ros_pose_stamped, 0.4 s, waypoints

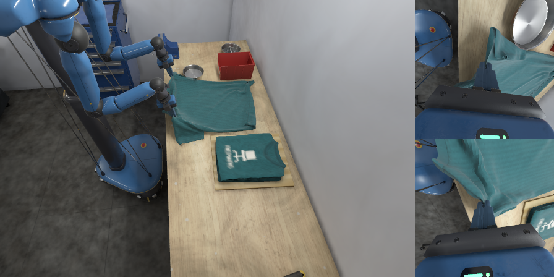R 401 -165 999, 26 1 -97, 97 2 26, 3. L 399 185 999, 25 0 -97, 97 1 25, 2. Base. Camera 464 -1059 1991, 9 58 -81, 99 -12 3
right_pose: {position: {x: 0.4009, y: -0.1653, z: 0.9986}, orientation: {x: 0.695, y: 0.708, z: 0.093, w: 0.090}}
right_gripper: {position: 0.0029}
left_pose: {position: {x: 0.3985, y: 0.1854, z: 0.9994}, orientation: {x: 0.698, y: 0.705, z: 0.090, w: 0.090}}
left_gripper: {position: 0.0022}
base: {forward: 0.0000, left: 0.0000, turn_left: 0.000}

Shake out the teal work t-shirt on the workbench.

right_pose: {position: {x: 0.3982, y: -0.1740, z: 1.0397}, orientation: {x: 0.688, y: 0.702, z: 0.131, w: 0.127}}
right_gripper: {position: 0.0027}
left_pose: {position: {x: 0.3942, y: 0.1903, z: 1.0406}, orientation: {x: 0.692, y: 0.699, z: 0.131, w: 0.126}}
left_gripper: {position: 0.0000}
base: {forward: -0.0001, left: 0.0002, turn_left: 0.000}
